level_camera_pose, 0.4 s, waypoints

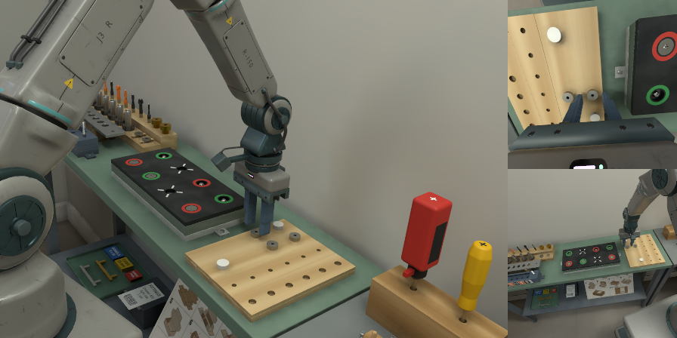R 39 508 861, 0 100 0, -60 0 80, 36. Base. Camera 552, 3 42 91, 100 -6 0
R510627465500600500440500580036 B500500500

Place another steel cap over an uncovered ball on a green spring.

R510630465500600500440500580036
